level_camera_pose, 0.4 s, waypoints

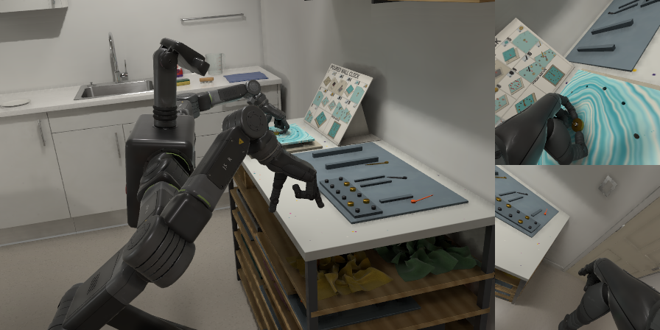R 77 459 940, 0 100 0, 100 0 9, 65, tips 15 -9 124, 15 99 126, 7 44 74, -10 40 66, -21 39 60. L 82 609 1934, 0 100 -1, -98 0 19, 14, tips 16 -27 107, 18 -66 108, 7 -45 63, -10 -43 56, -22 -42 51. Base. Camera 645, -3 36 93, 100 7 0
R519615485500600500600500509065t500500500i500500500m500500500r500500500l500500500 L520652734500600499402500519014t500500500i500500500m500500500r500500500l500500500 B500500500

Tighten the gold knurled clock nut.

Ri500504499m500500499r500500499 L520652734500600500412500452015t500501500i499498500m500501506r500502504l501502505
